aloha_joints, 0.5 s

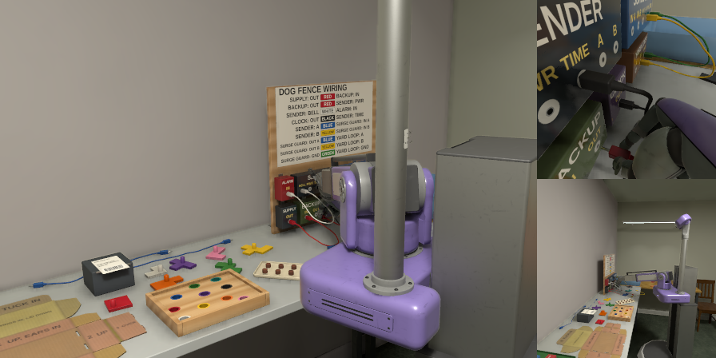R joints 46 79 177 -17 -40 82, 598 -575 62, 57 -1 -82, -25 -96 -16, 0, tips 14 37 122, 16 60 122, 7 32 72, -8 29 64, -17 31 58. Torso joints 686. Base. Camera -415 926 626, 63 -74 -22, -77 -64 -3
[0.800, 1.371, 0.177, -0.299, -0.690, 1.436, 0.00, 0.014, 0.037, 0.122, 0.016, 0.060, 0.122, 0.007, 0.032, 0.072, -0.008, 0.029, 0.064, -0.017, 0.031, 0.058, 0.686, 0.000, 0.000, 0.000]

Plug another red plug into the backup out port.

[0.785, 1.373, 0.186, -0.332, -0.704, 1.489, 0.00, 0.016, 0.047, 0.119, 0.017, 0.053, 0.120, 0.007, 0.032, 0.072, -0.008, 0.029, 0.063, -0.017, 0.031, 0.059, 0.686, 0.000, 0.000, 0.000]
